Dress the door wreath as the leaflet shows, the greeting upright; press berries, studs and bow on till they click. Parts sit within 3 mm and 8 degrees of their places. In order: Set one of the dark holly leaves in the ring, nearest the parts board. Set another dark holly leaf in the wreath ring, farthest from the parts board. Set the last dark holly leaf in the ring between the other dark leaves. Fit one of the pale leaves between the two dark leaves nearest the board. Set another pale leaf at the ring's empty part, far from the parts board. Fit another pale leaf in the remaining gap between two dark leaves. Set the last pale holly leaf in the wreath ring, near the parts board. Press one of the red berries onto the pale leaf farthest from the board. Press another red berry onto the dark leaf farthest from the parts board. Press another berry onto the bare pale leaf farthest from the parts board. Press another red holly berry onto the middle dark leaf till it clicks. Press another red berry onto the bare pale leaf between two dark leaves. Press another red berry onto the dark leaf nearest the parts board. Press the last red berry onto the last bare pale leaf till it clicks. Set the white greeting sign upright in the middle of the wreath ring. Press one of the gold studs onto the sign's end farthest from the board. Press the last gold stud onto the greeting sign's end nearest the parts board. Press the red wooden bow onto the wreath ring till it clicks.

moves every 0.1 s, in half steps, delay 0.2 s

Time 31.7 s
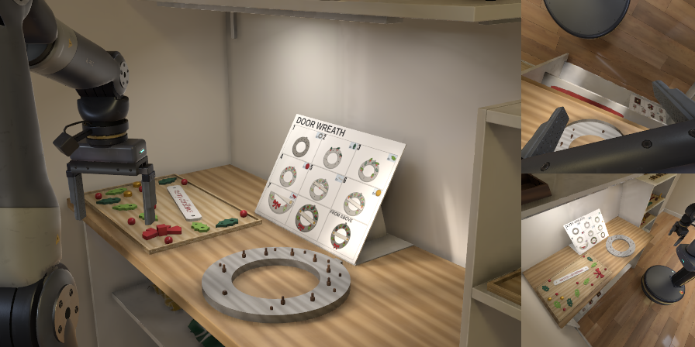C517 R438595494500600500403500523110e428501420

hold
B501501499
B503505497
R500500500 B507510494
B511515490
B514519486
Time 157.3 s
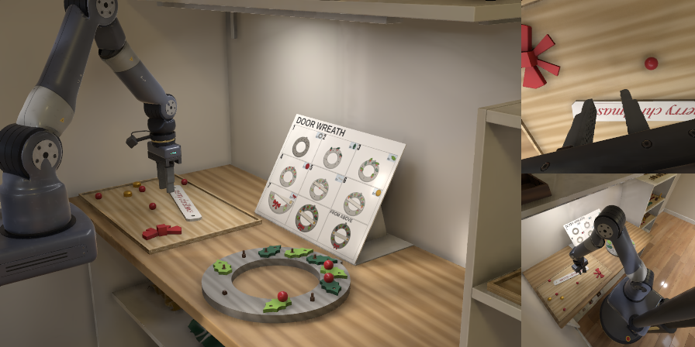C517 R426645678500600500443501582033e399519636

R463522537
R476522524
R487520513
R496516504
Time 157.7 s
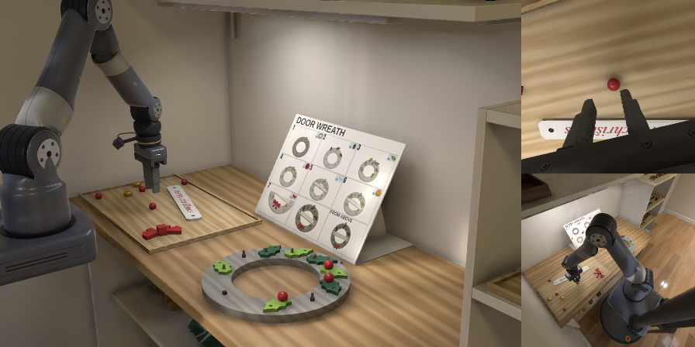C517 R417649687500600500443500582033e396522642

R497512500
R499506499
R500502497
hold
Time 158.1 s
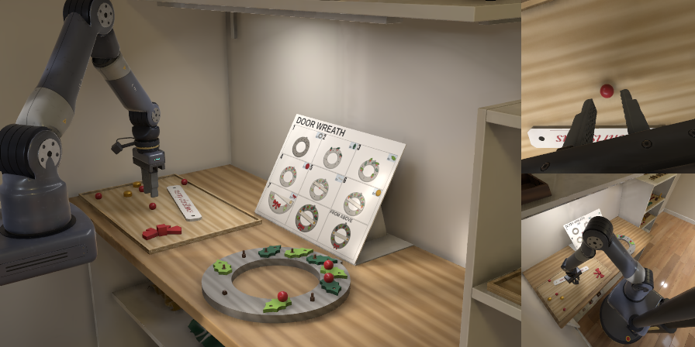C517 R416652689500600500443500582033e396525646

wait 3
R501500496
hold
R501498496
hold
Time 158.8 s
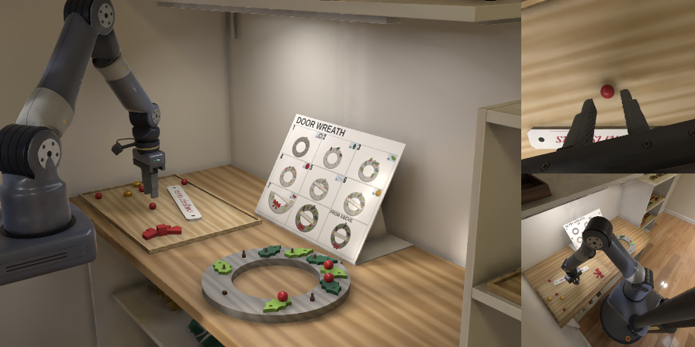C517 R416653688500600500443500582033e397525646

hold
hold
R500516497
R501532499
R501538499
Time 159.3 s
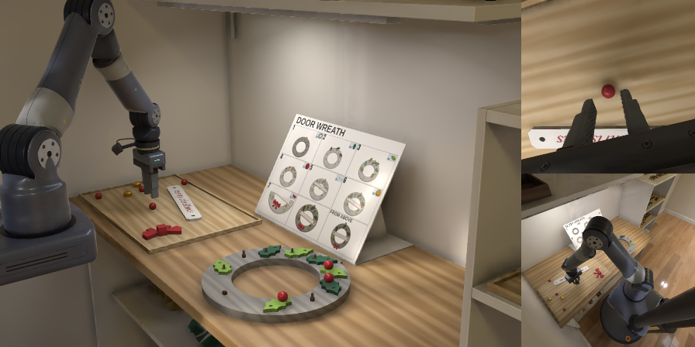C517 R417653688500600500443500582033e397525646

R500534497
R500524497
R500514497
hold
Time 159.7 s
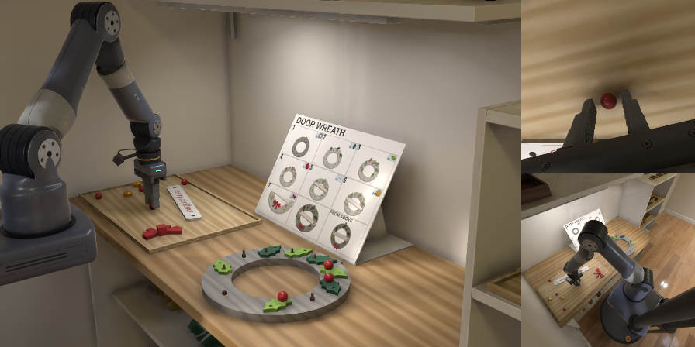C517 R417661688500600500443500582033e399530651

hold
R501498499500500500484
hold
hold
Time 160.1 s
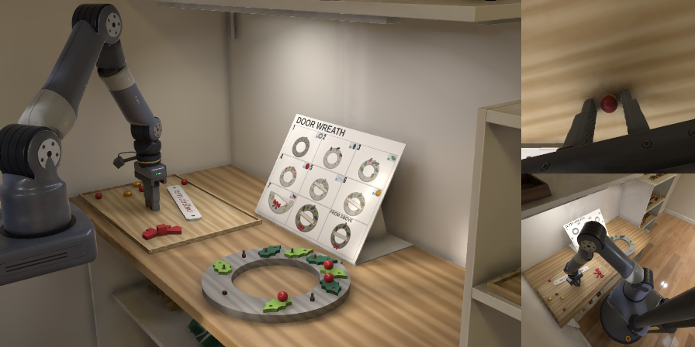C517 R417662688500600500443500582033e399530651

hold
R499500499
hold
hold
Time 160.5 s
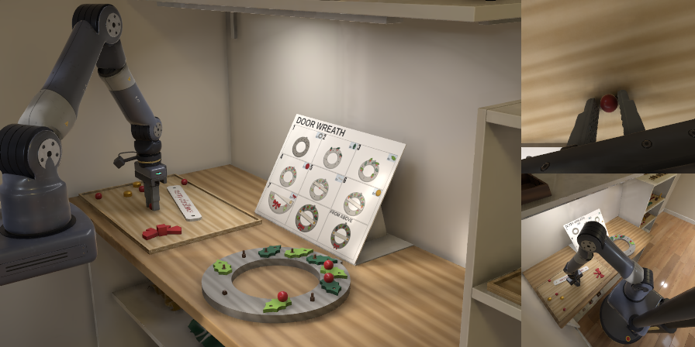C517 R417662688500600500443500582023e399531651

hold
R500498497500500500496
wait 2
R500478497
R503456497
R514436486
R530426470
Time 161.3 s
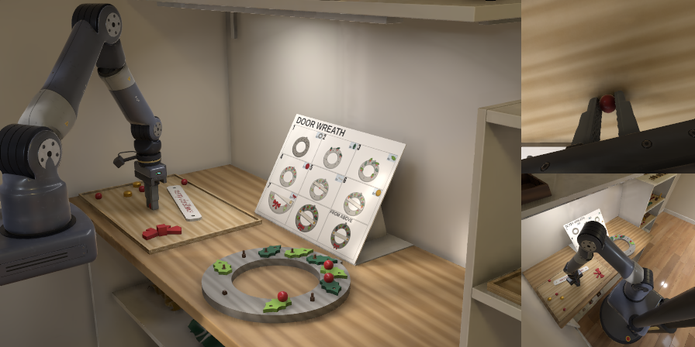C517 R417659688500600500443500582020e398528649

R557436444
R583454421
R597476410500500500500
R600492407
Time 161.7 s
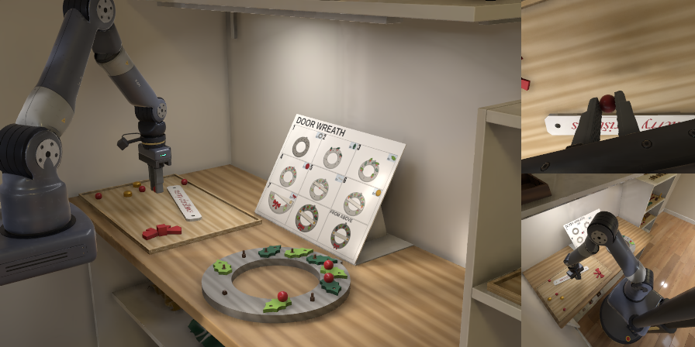C517 R426645679500600500443500582020e401519635

R601500406
R601502406
R601502406
R602500404
